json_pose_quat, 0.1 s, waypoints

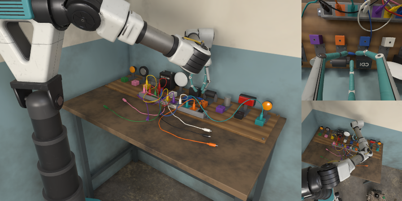R 530 -584 75, 0 0 -100, 85 53 0, 30, tips 0 -21 200, 18 11 200, -18 11 199. Base. Camera -655 -488 608, 88 13 -46, 14 -99 -1
{"arm": {"position": [0.530, -0.584, 0.075], "rotation": [0.002, -0.484, -0.875, -0.001], "gripper": 0.030, "thumb": [0.000, -0.021, 0.200], "index": [0.018, 0.011, 0.200], "middle": [-0.018, 0.011, 0.199]}, "base": [0.000, 0.000, 0.000]}

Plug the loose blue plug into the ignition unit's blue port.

{"arm": {"position": [0.532, -0.584, 0.063], "rotation": [0.000, -0.488, -0.873, -0.001], "gripper": 0.029, "thumb": [0.000, -0.022, 0.200], "index": [0.018, 0.010, 0.200]}, "base": [0.000, 0.001, 0.000]}
